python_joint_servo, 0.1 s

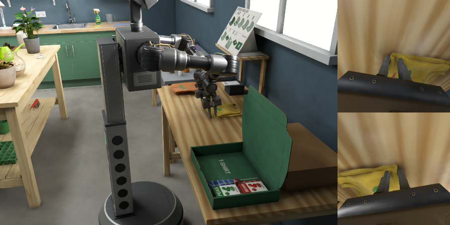R joints 82 8 -115 98 -58 -21 92, 480 -39 838, 18 12 -98, -98 11 -16, 23. L joints 80 19 -111 100 -57 -19 69, 493 100 838, 14 -16 -98, 98 -11 16, 23. Torso joints 798. Base. Camera -238 -1686 1658, 23 88 -41, 96 -27 -2
right.servo_j([1.433, 0.141, -2.004, 1.708, -1.004, -0.369, 1.613])
right.gripper.move(0.023)
left.servo_j([1.398, 0.340, -1.937, 1.742, -0.988, -0.339, 1.209])
left.gripper.move(0.023)
torso.move(0.798)
base.move(0.000, 0.000, 0.000)

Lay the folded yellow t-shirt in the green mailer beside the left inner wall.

right.servo_j([1.434, 0.138, -2.016, 1.709, -0.993, -0.390, 1.614])
right.gripper.move(0.019)
left.servo_j([1.393, 0.343, -1.941, 1.745, -0.976, -0.367, 1.202])
left.gripper.move(0.018)
